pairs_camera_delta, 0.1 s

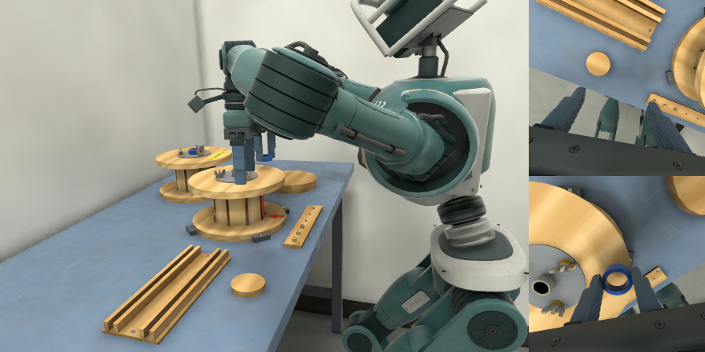R 3 -59 1116, 5 96 28, 71 -23 66, 37. L -37 -9 755, 4 96 28, 15 -29 95, 80. Base. Camera 424, -5 -96 -28

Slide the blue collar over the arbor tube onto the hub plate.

R: position x=-36 y=+3 z=-32 rotation rx=-0.1 ry=-0.1 rz=+0.3 grip=-37 | L: position x=+0 y=+0 z=+0
